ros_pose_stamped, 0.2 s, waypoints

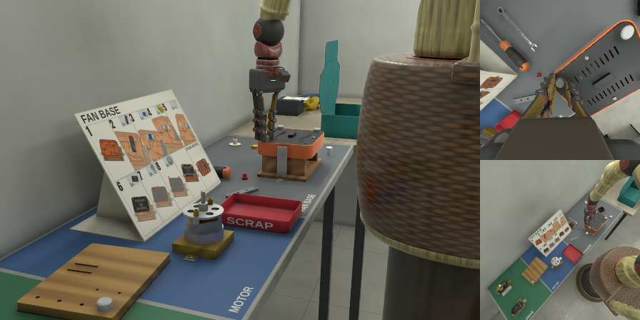R 523 -186 119, 1 2 -100, -46 -89 -2, 20. Base. Camera -88 995 414, 49 -83 -27, -86 -51 0
pose: {position: {x: 0.5226, y: -0.1856, z: 0.1192}, orientation: {x: -0.972, y: 0.236, z: -0.002, w: 0.008}}
gripper: {position: 0.0197}
base: {forward: 0.0000, left: 0.0000, turn_left: 0.000}

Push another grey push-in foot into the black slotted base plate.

pose: {position: {x: 0.5203, y: -0.1840, z: 0.1042}, orientation: {x: -0.972, y: 0.236, z: 0.000, w: 0.003}}
gripper: {position: 0.0136}
base: {forward: 0.0001, left: 0.0000, turn_left: 0.000}
